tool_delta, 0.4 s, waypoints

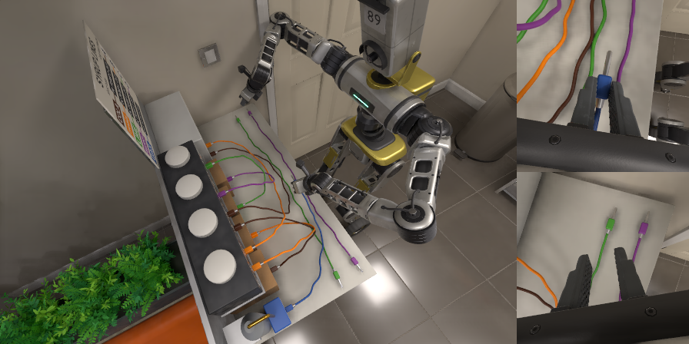R -152 774 858, -44 85 29, 55 0 83, 27. L 57 905 487, -34 81 47, 90 14 41, 15. Base. Camera 1821, -10 85 52, 99 12 0

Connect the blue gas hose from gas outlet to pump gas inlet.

R500500500 L516482415508498486485 B500500500
